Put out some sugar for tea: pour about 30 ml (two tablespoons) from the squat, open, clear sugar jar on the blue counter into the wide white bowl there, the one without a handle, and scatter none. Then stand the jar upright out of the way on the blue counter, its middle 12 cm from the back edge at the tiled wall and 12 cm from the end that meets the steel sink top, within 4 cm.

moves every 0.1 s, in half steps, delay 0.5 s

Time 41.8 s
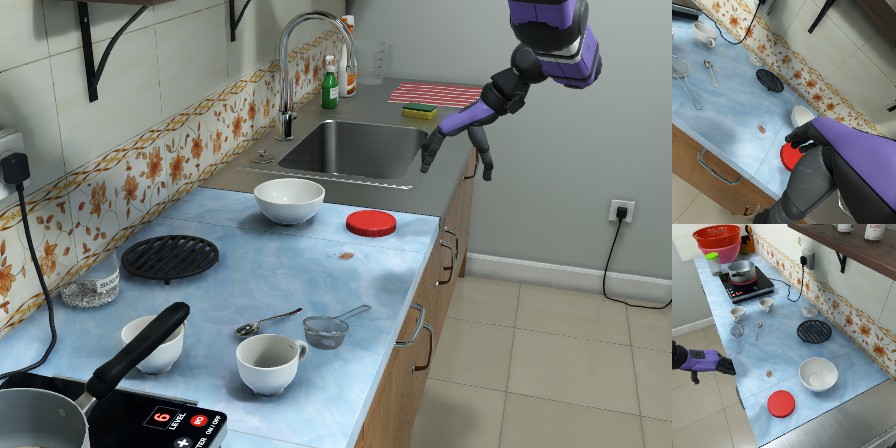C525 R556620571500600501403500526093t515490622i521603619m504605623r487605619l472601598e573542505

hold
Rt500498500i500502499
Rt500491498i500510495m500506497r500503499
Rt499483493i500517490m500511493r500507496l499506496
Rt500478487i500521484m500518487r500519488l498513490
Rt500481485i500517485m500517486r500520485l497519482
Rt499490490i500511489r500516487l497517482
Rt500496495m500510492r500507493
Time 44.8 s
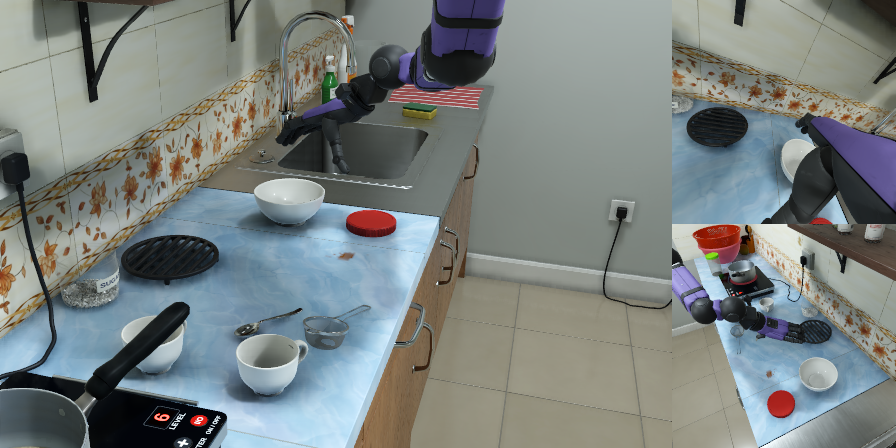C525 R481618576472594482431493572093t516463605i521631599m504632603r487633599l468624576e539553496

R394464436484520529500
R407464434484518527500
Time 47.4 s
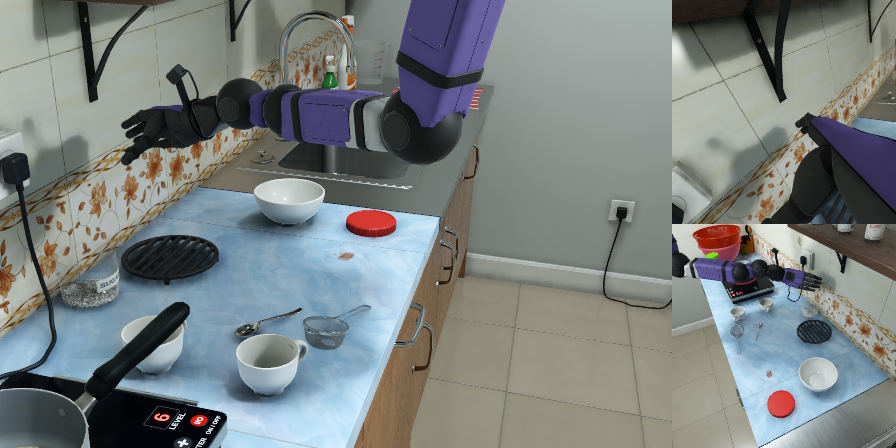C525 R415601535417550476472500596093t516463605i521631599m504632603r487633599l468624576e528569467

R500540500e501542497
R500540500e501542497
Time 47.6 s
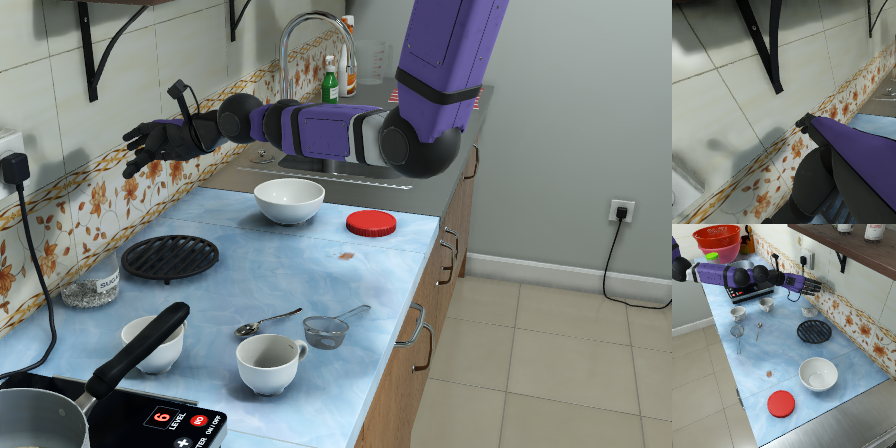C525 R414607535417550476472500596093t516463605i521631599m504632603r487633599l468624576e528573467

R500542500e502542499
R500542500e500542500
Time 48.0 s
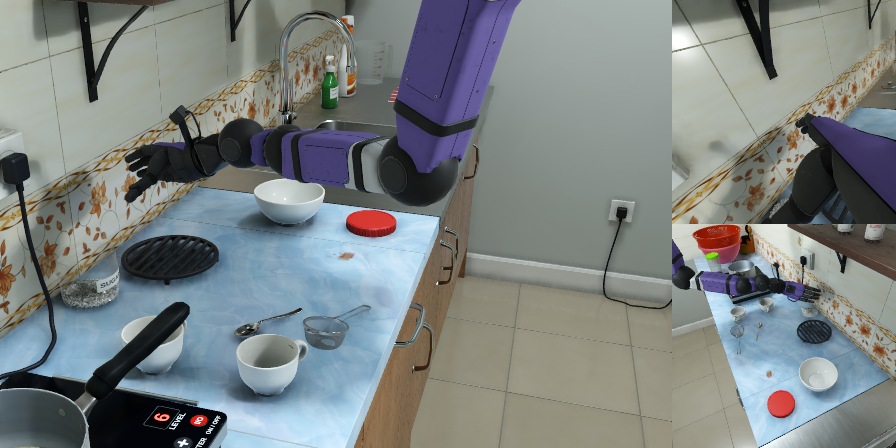C525 R415617535417550476472500596093t516463605i521631599m504632603r487633599l468624576e528585467

R500542500e501542497
R500542500e500542500
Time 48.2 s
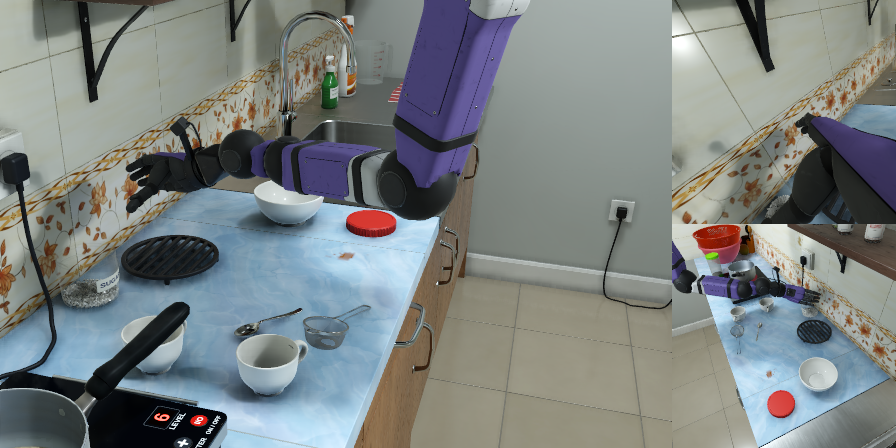C525 R414621535417550476473500596093t516463605i521631599m504632603r487633599l468624576e528587467

R500542500e500542500
R500540500e500542500
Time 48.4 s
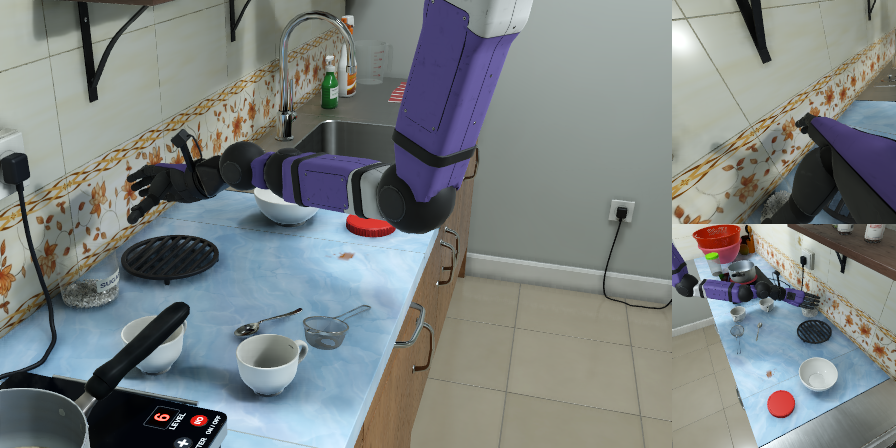C525 R415625535417550476472500596093t516463605i521631599m504632603r487633599l468624576e528592467

R500538500e501542497
R500532500e501542497
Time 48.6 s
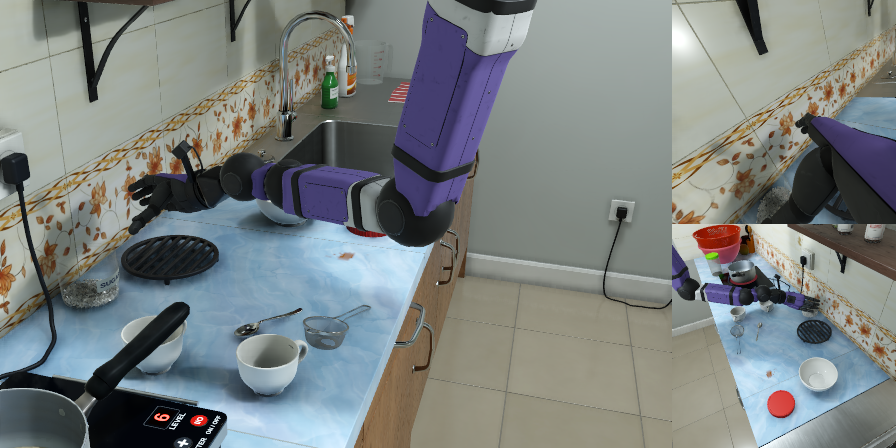C525 R415631535417550476472500596093t516463605i521631599m504632603r487633599l468624576e528599467

R500522500e501534497
R500512500
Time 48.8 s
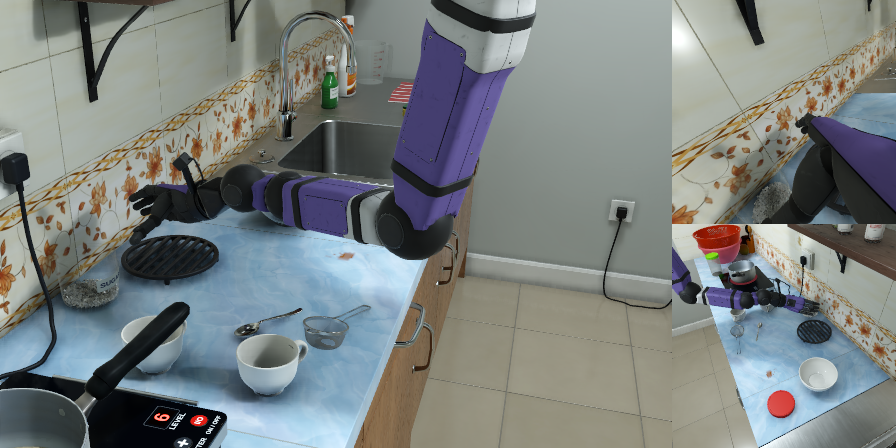C525 R415634535417550476472500596093t516463605i521631599m504632603r487633599l468624576e528601467

hold
hold
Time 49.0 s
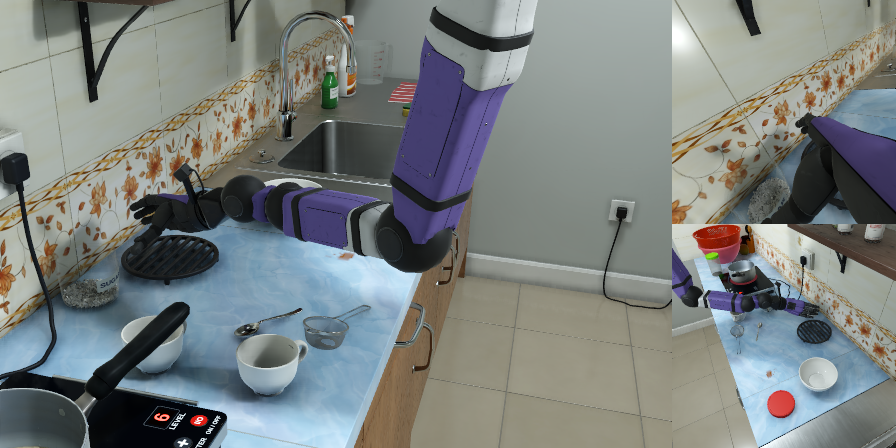C525 R415640535417550476472500596093t516463605i521631599m504632603r487633599l468624576e528608467

hold
R500500500
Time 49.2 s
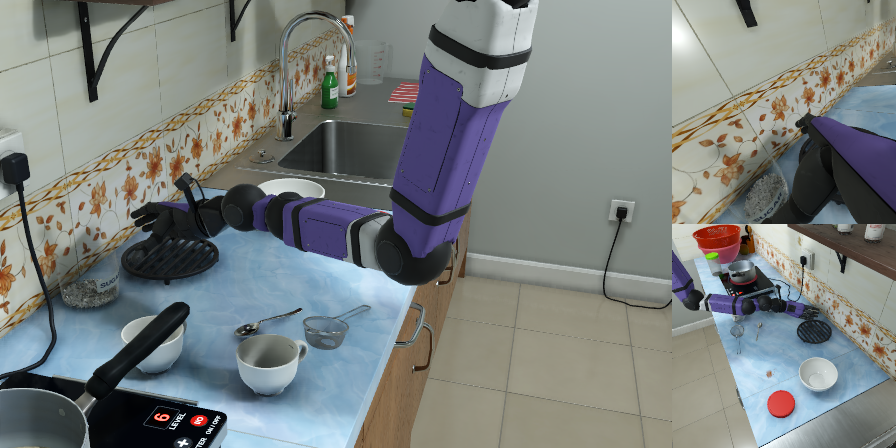C525 R415642535417550476472500596093t516463605i521631599m504632603r487633599l468624576e528612466

Rt499501501i500497502m500498502r500498502l501499502
R488506499t500509506i500489509m500489509r500490509l503492510
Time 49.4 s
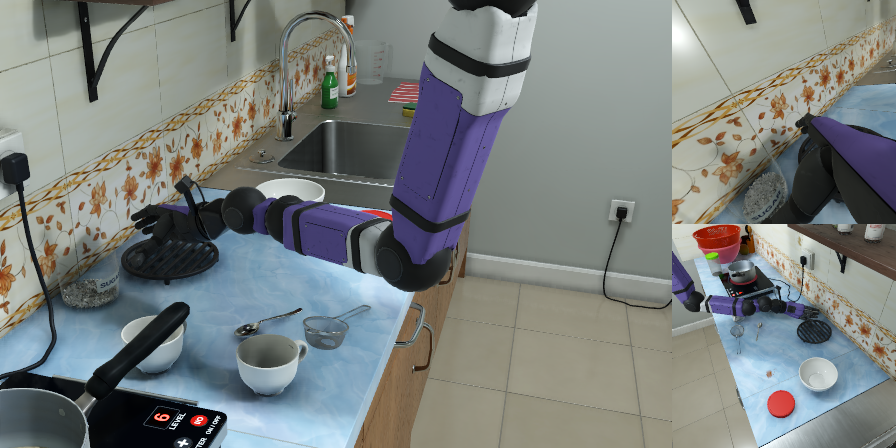C525 R415643535417550476472500596093t516463605i521631599m504632603r487633599l468624576e528612466

R473516494t500511510i500488511m500487511r500488511l503491511
R456524489501502502500t500512509i500489510m500487510r500487510l503491510
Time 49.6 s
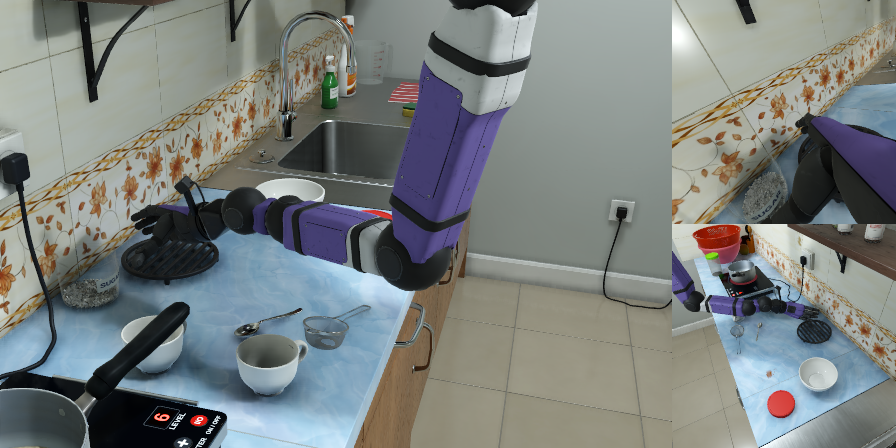C525 R415643535417550476472500596093t516463605i521631599m504632603r487633599l468624576e528612467

R446532487t500510506i500489508m500489508r500488509l502491509
R445532485t500510505i500493505m500495504r500494504l501496504
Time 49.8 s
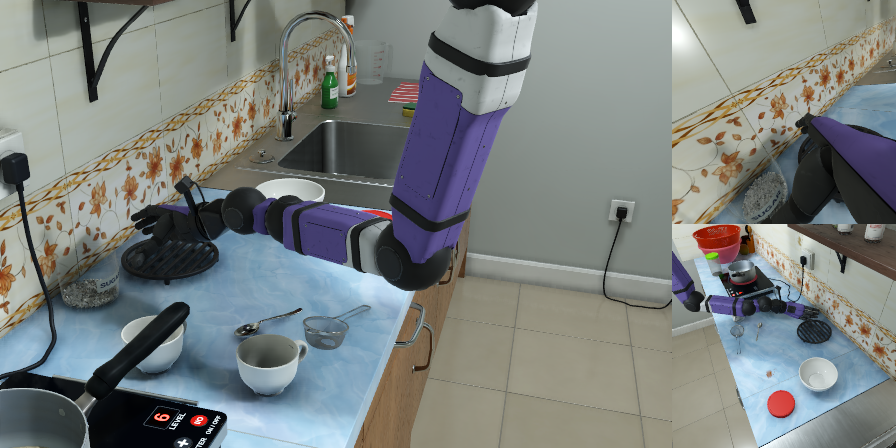C525 R415643535417550476472500596093t515463605i521630599m504632603r487633599l468624577e528612467

R452526486t500507503i500495503m500496503r500495503l500496503
R465522490t500503502i500496501m500499500l500497502
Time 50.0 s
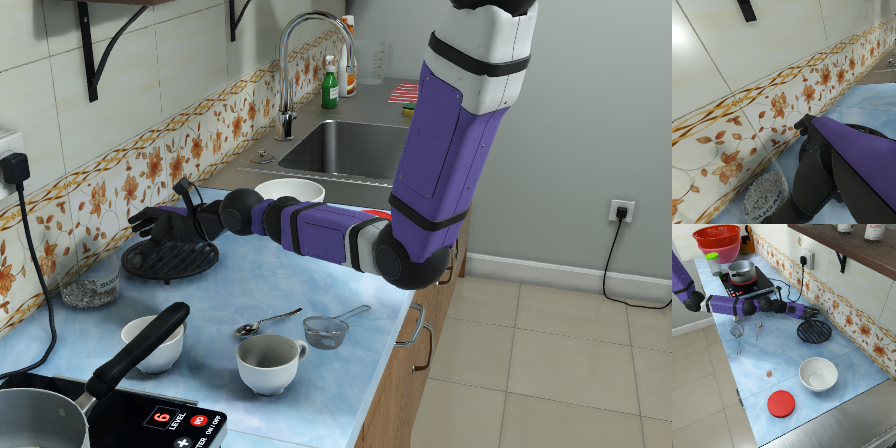C525 R413644534417550476472500596093t515467608i521624604m504626608r487627604l469620582e527612467

R473520493t499492496i500498501m500498501r500499500l500499501
R483512497t500499498r500499501l500499501
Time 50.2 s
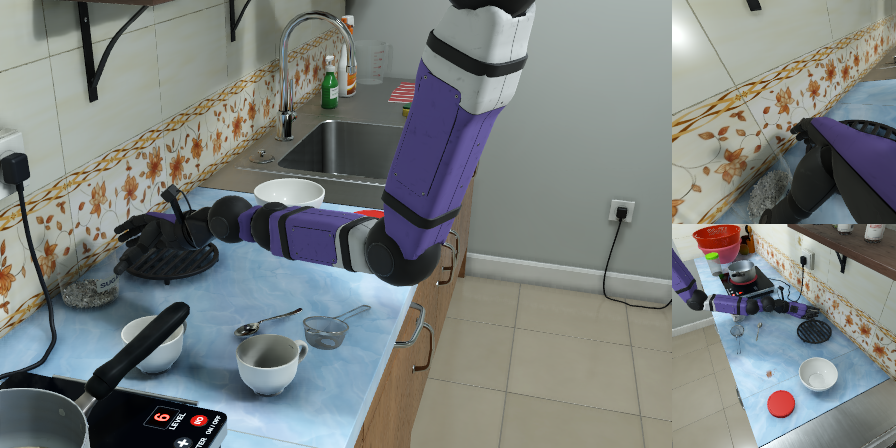C525 R406648532416550477473500596093t515476615i521616612m504617616r487618612l471613590e523611469

R492504497t500501499i500501500
hold
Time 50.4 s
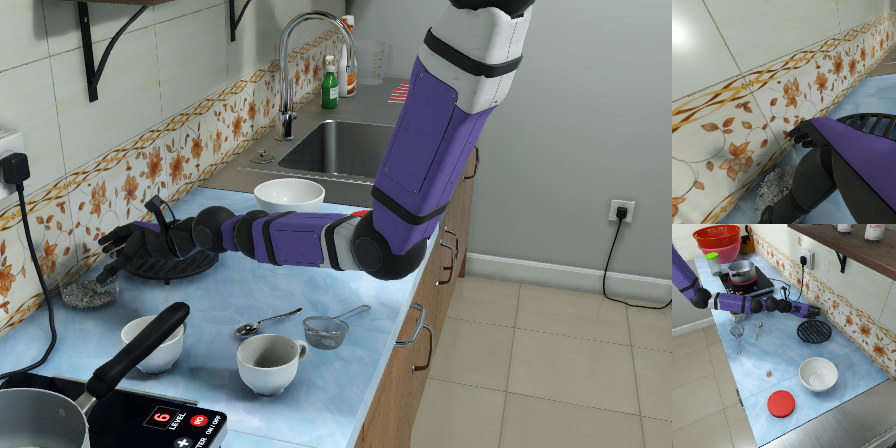C525 R402650531416549477473500596093t515481618i521612614m504614618r487615614l472611592e520610470

Rt500506502i500497501m500498500
Rt500499500i501500500m500500501
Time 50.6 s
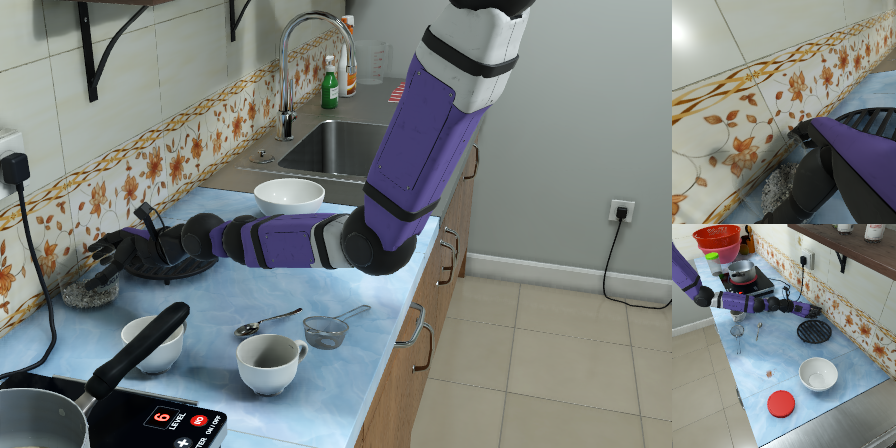C525 R398652530416549477473500596093t515483619i521610615m504613618r487613615l472609593e517609471

Rt500500501i500499501m500499501r500498501l500498501
Rt500503502i500497502m500496502r500494503l500495503
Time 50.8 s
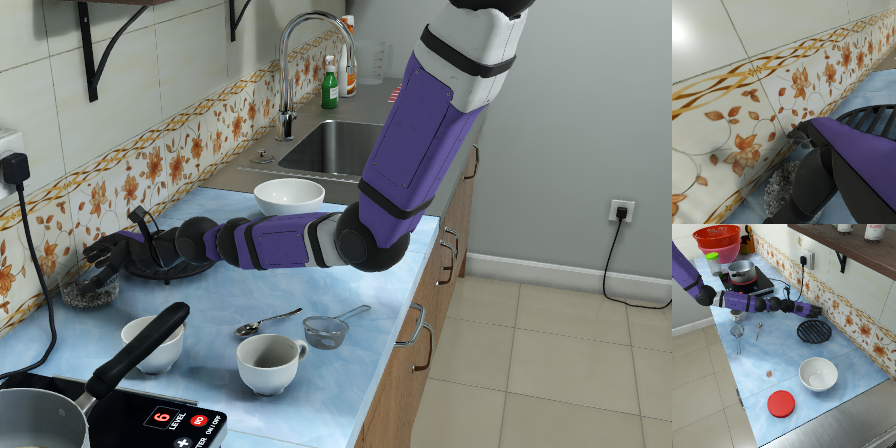C525 R396653530416549477473500596093t515480617i521610615m504612619r487613615l472609593e515608471

Ri500495503m500494503l500495504
Rt500505502i500494503r500495503l500496503
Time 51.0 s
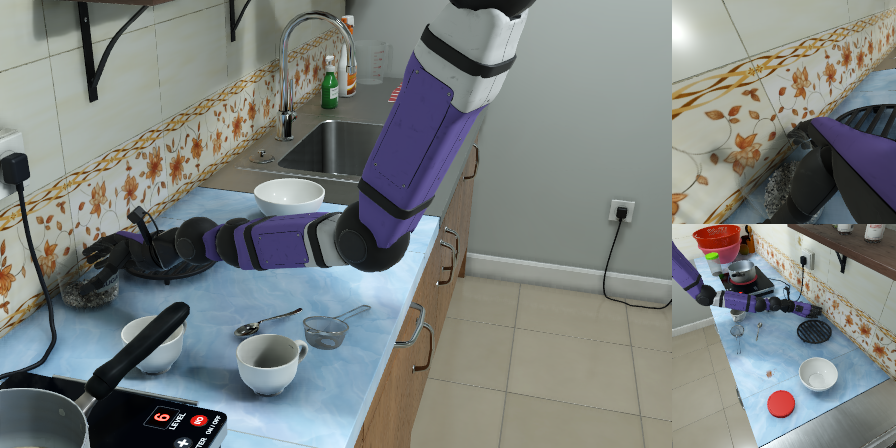C525 R396653530416550477473500596093t515482618i521610615m504612619r488612616l472608594e515608471

Ri500495503m500496502r500496501l500496503
Rt500497499i500501500m500495501r500496501
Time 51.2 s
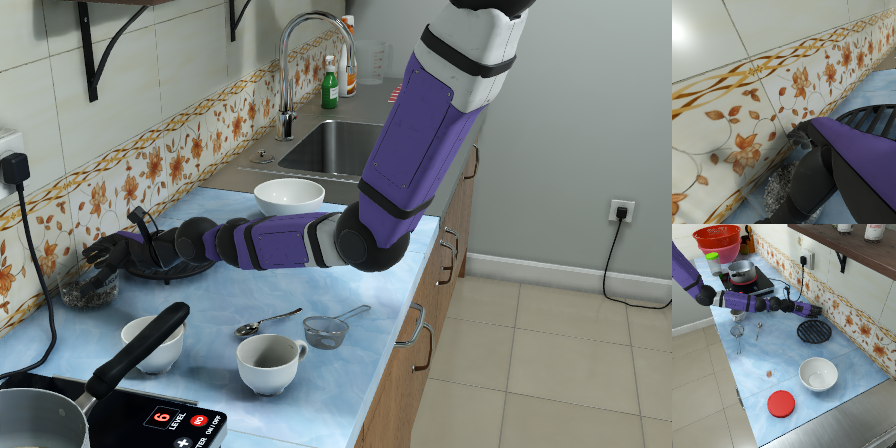C525 R396653530416550477473500596093t515483618i522609616m504612619r488612616l472608594e515608471

Rr500495500
Rm500495500r500495500l500498501
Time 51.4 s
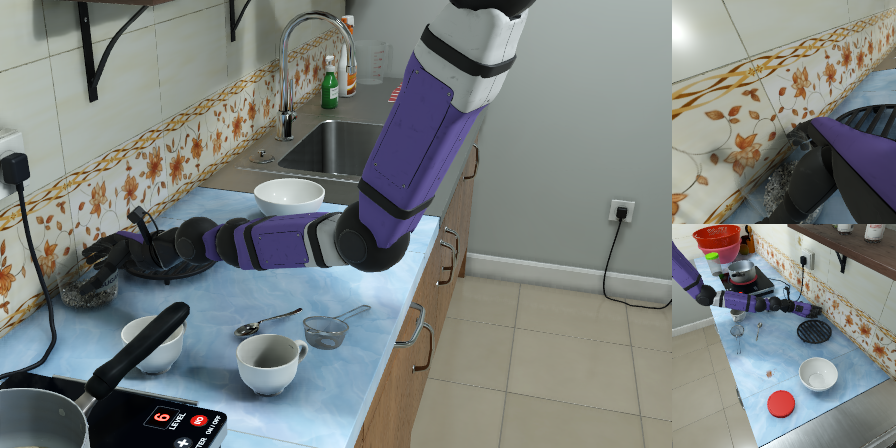C525 R396653530416550477473500596093t515484619i521608617m504609620r488609618l472605596e515608471

Rm500495500r500496500l500497502
Rm500495500r500496500
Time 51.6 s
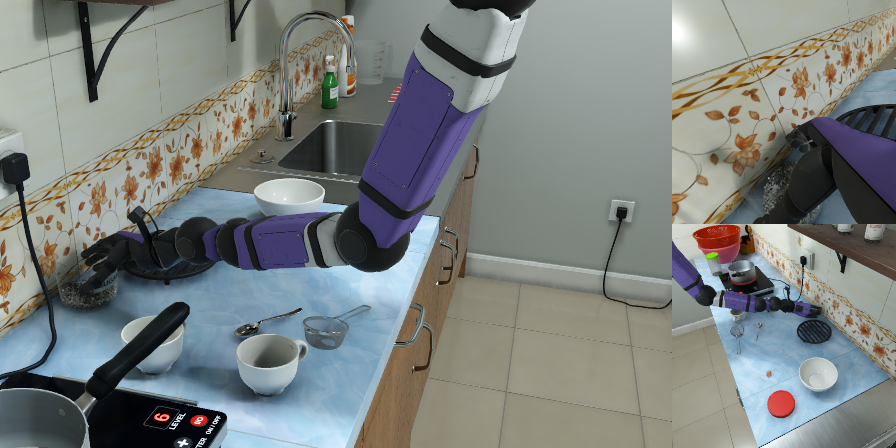C525 R396653530416550477473500596093t515487620i521605618m504606622r488606619l472602598e515608471

Rm500495500r500496500l500501500
Rm500495500r500496500l500497501
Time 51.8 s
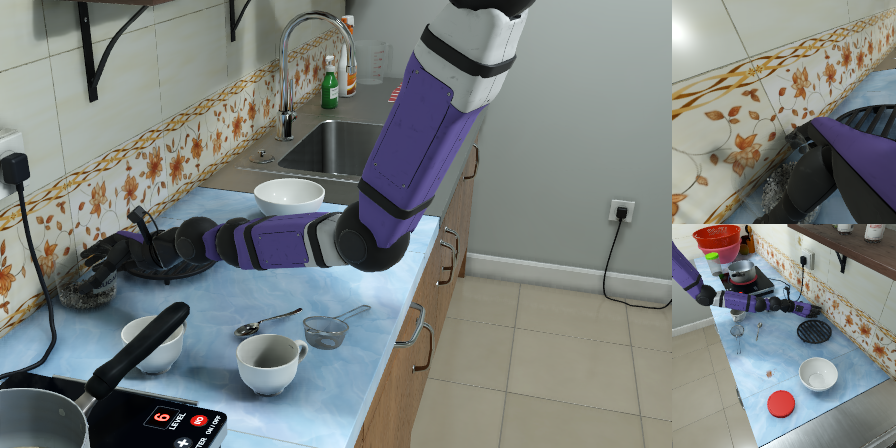C525 R396653530416550477473500596093t515486620i522605619m504603623r488603620l472600599e515608471

Rm500499500r500496500
Rt500510502i500494502m500499500r500501500
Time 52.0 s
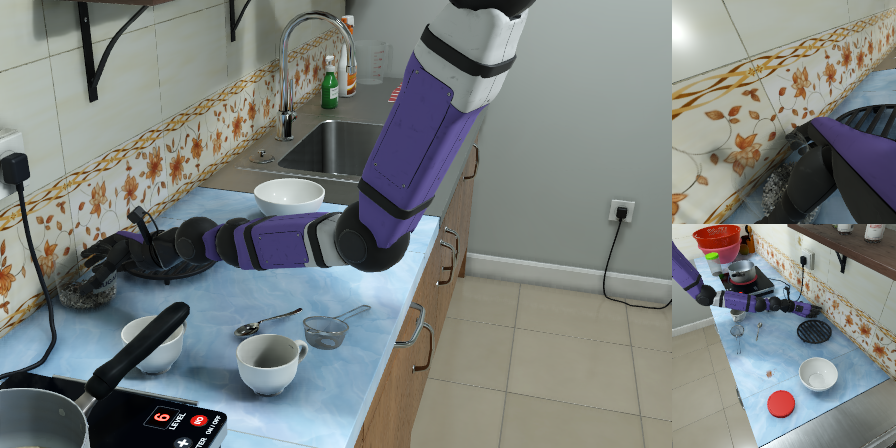C525 R396653530416550477473500596093t515484619i522606618m504600623r488600620l472599600e515608471

Rt501521504i499489503m500496500r500501500
Rt501530504i499484504m500492500
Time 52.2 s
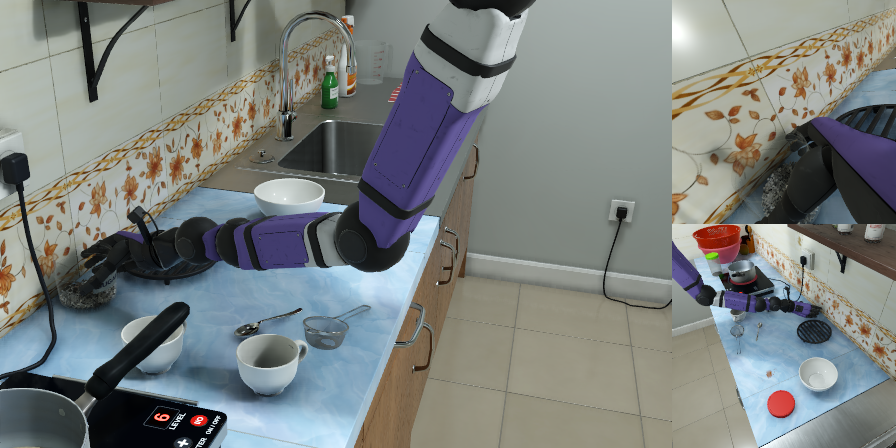C525 R396653530416550477473500596093t515484619i522606618m504597623r488597620l472597601e515608471

Rm500490500r500498500
R503484501502500499500t500525502i500486503m500488500r500494501l500499501
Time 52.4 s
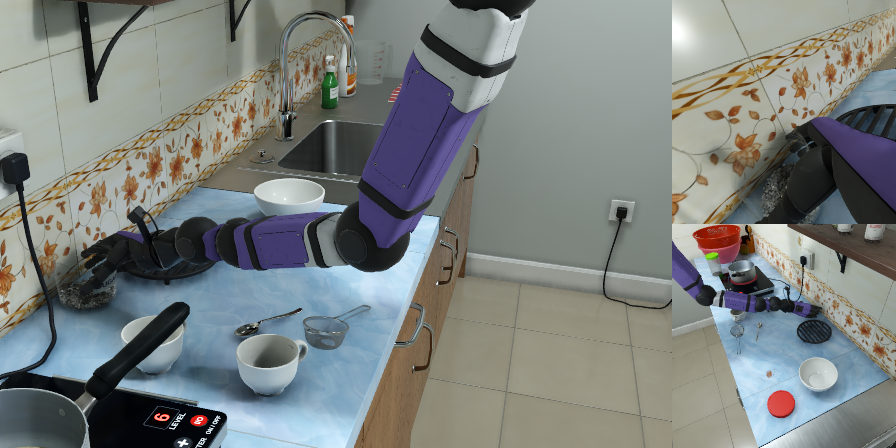C525 R396653530416550477473500596093t515483619i522606618m504595623r488594620l472595601e515608471

R505462498504498498500
R511448495510494493500
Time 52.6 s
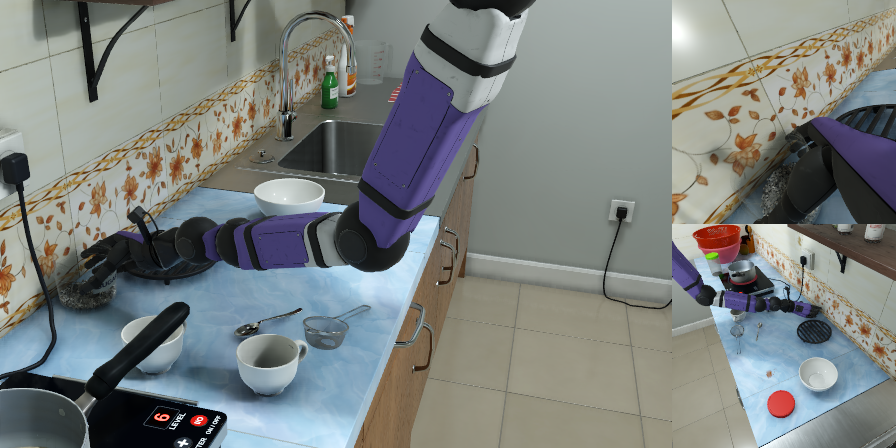C525 R396653530416550477473500596093t515488620i521603619m504596623r488595620l472595602e515608471

R518446492519488485500
R525448487526486480500
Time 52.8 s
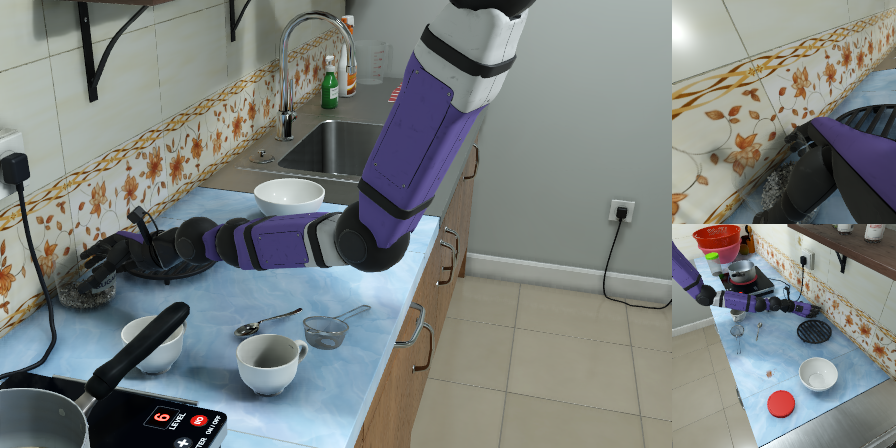C525 R396653530416550477473500596093t515491622i521602619m504597623r488596619l472595602e515608471

R532450483528486479500
R538456478526484480500t499525502i500488503
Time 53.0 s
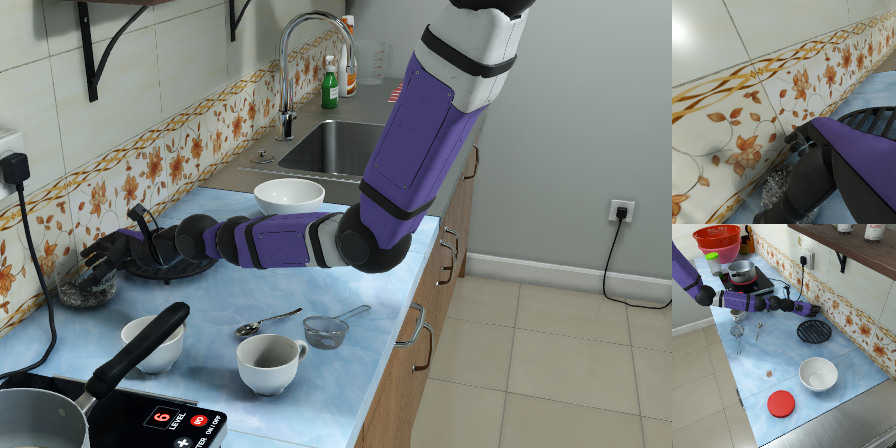C525 R397651530417550477473499596093t515491622i521601620m504596623r487595620l472594602e515608471

R545462478525484478500
R549466478526484480500
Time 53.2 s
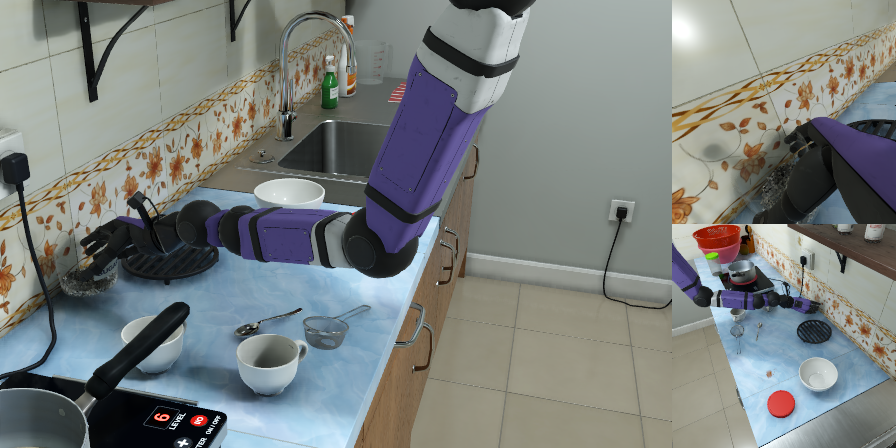C525 R398646529419554477470496595093t515491622i521601620m504596623r487595620l472594602e517609470

R552468474528484479500
R557474470528484479500
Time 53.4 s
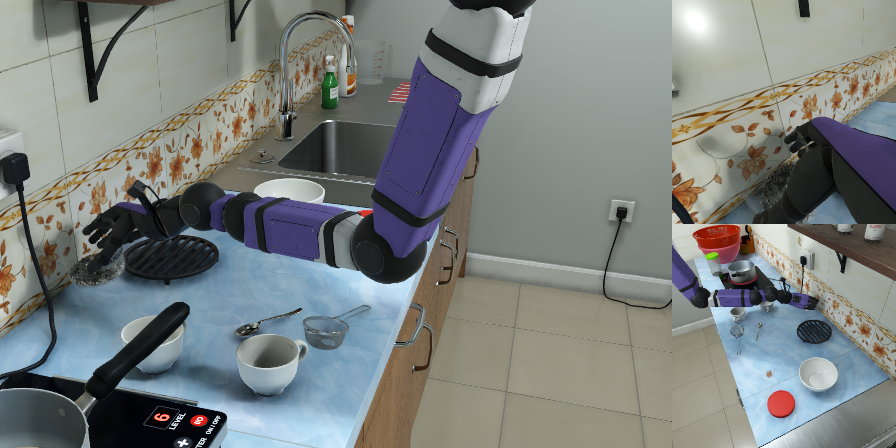C525 R402640528425563479465488593093t515491622i521600620m504596623r487595620l472594603e520610468

R558476467526484480500t498525502r501496500
R562480468525484478500
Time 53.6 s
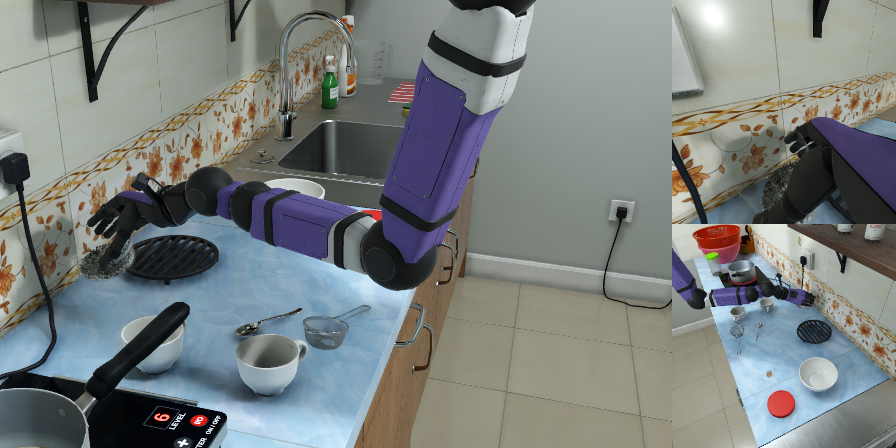C525 R408635525434573483457481588093t515490622i521602620m504596623r487595620l472594603e525612464

R563484469525484478500
R563488469528484479500
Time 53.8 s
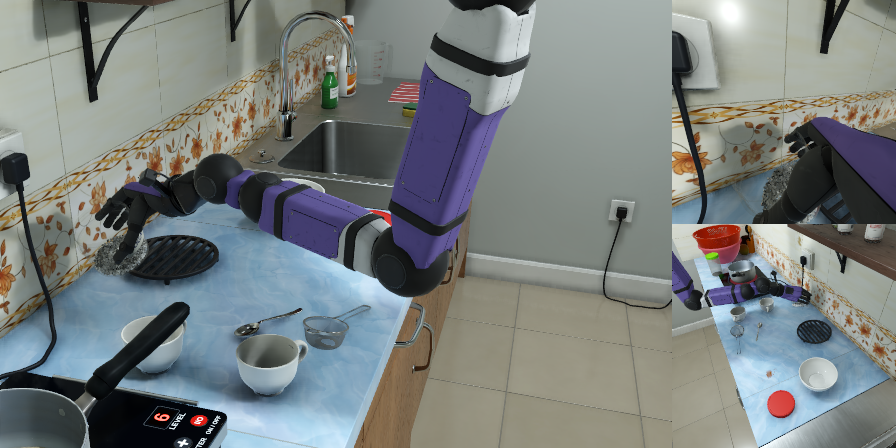C525 R412633523438577486452477585093t515490622i521602620m504596623r487595620l472594603e527612463

R563490469528486479500
R560492468526486480500r500495501
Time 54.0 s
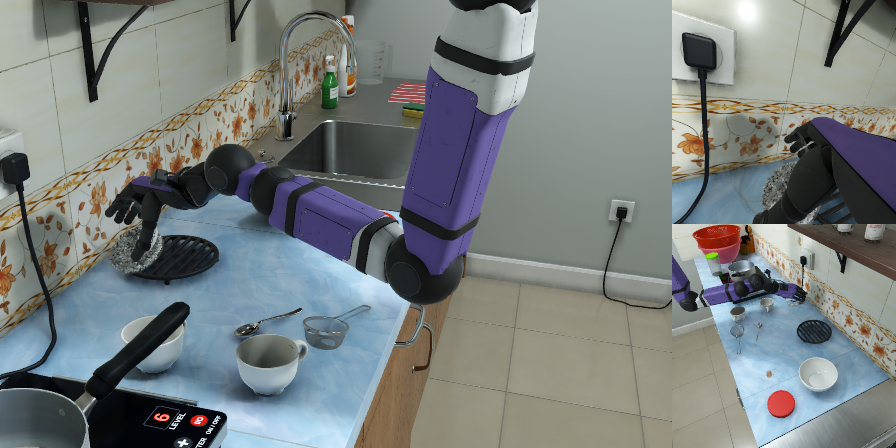C525 R421629519447585492443472577093t515490622i521602620m504596623r488595620l472594603e533614458

R559494469525484478500
R552498474524486480500
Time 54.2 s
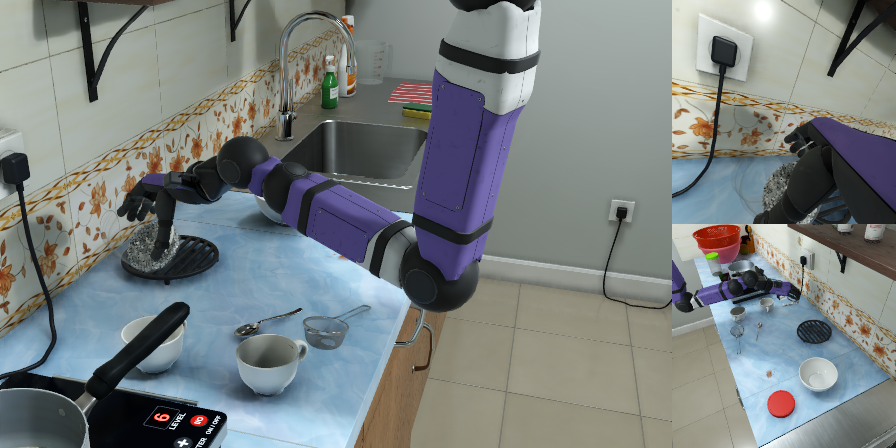C525 R426628517453588497438470573093t514490622i522602620m504596623r488595619l472594603e535614457

R543500479521488484500
R527500486514492487500
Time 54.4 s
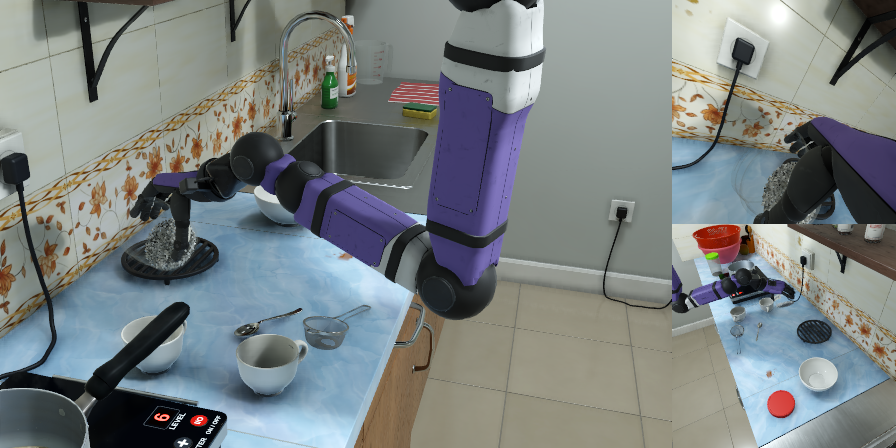C525 R435627513462592506431467564093t514490622i522602620m504596623r488595619l472594603e543614451

R511500495
hold
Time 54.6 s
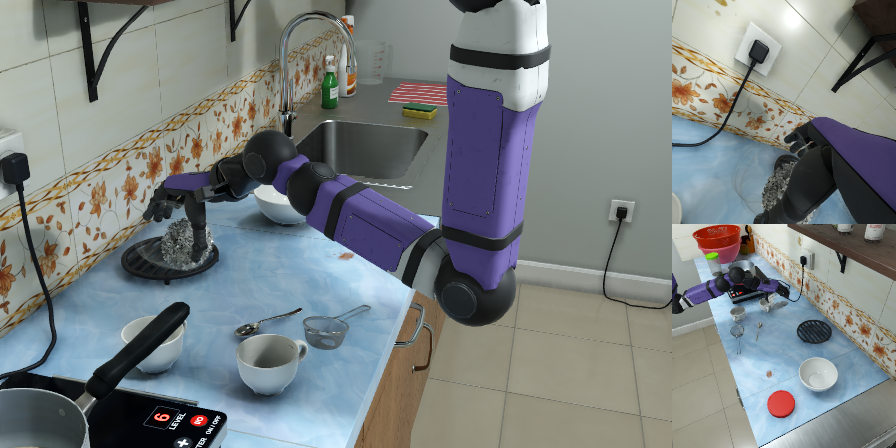C525 R440626510467594511426467559093t514490622i522602620m504596623r488595620l472594603e546614449

hold
hold
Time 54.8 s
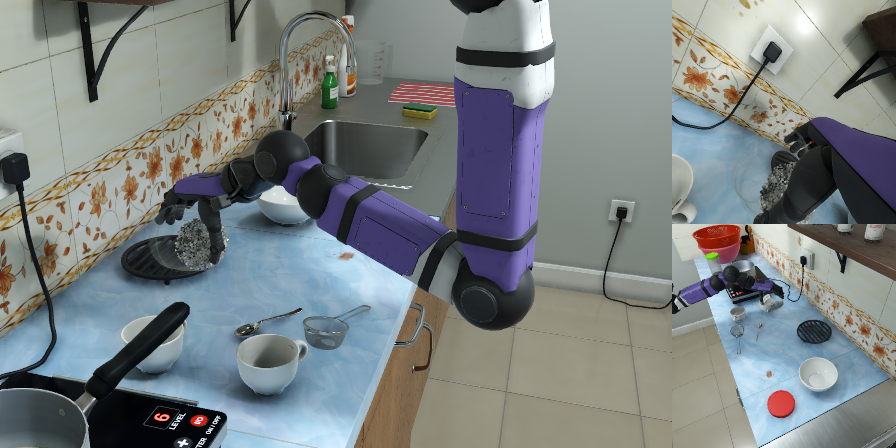C525 R446626508473594518421467552093t514490622i522602620m504596623r488595620l472594603e550614447

hold
B500496500
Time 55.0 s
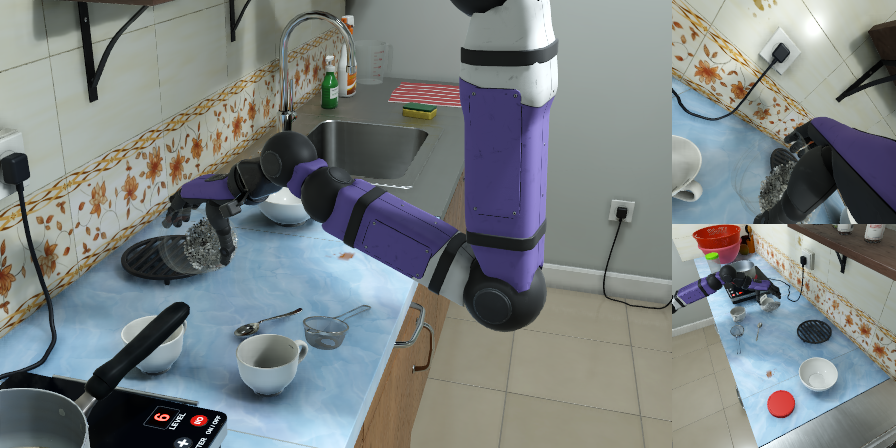C525 R449626507476595522418468548093t514490622i522602620m504596623r488595620l472594603e553613446

B500488500
B500480500
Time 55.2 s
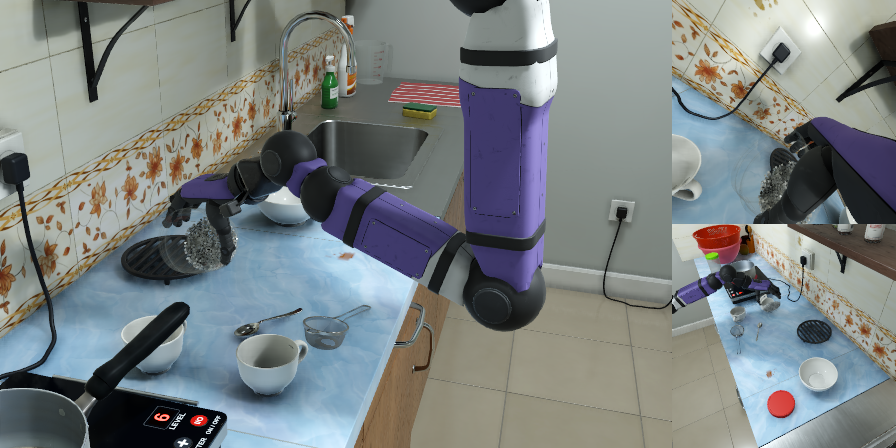C525 R449626507476595521418468549093t514490622i522602620m504596623r488595620l472594603e553613446

B500472501
B500464501
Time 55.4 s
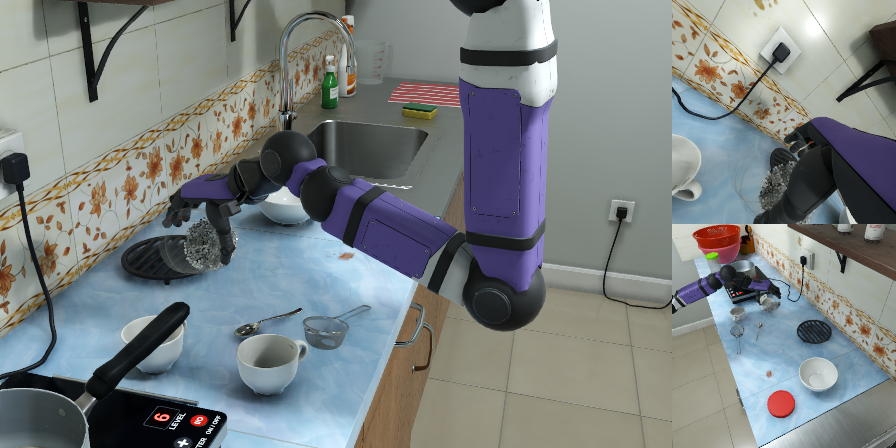C525 R449626507476595521419469549093t514490622i522602620m504596623r488595620l472594603e553614446

Rt499524502i499487503m501489500 B499456501
B499450500
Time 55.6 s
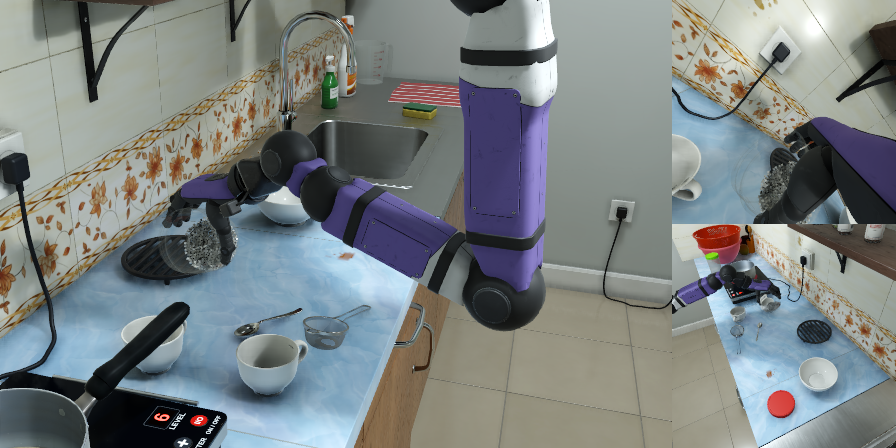C525 R449626509476595521419469549093t514490622i522602620m504596623r488595620l472594603e554614448

B500445500
B500440501
